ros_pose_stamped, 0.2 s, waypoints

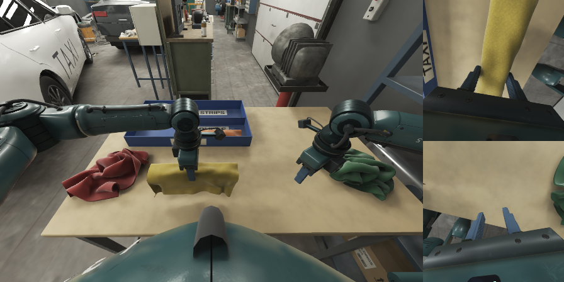R 361 -279 130, 0 0 -100, 50 -87 0, 40. L 394 60 116, 1 1 -100, -100 -1 -1, 55. Base. Head 0 45. Camera 111 0 526, 71 0 -71, 0 -100 0
right_pose: {position: {x: 0.3612, y: -0.2789, z: 0.1305}, orientation: {x: -0.966, y: -0.259, z: 0.000, w: 0.002}}
right_gripper: {position: 0.0402}
left_pose: {position: {x: 0.3943, y: 0.0601, z: 0.1159}, orientation: {x: -0.710, y: 0.704, z: -0.001, w: 0.005}}
left_gripper: {position: 0.0548}
base: {forward: 0.0000, left: 0.0000, turn_left: 0.000}
head: {pan: -0.001, tilt: 0.785}

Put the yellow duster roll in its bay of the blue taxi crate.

right_pose: {position: {x: 0.3611, y: -0.2790, z: 0.1305}, orientation: {x: -0.966, y: -0.259, z: 0.000, w: 0.002}}
left_pose: {position: {x: 0.3943, y: 0.0601, z: 0.1165}, orientation: {x: -0.710, y: 0.704, z: -0.001, w: 0.005}}
left_gripper: {position: 0.0488}
base: {forward: 0.0000, left: -0.0001, turn_left: 0.000}
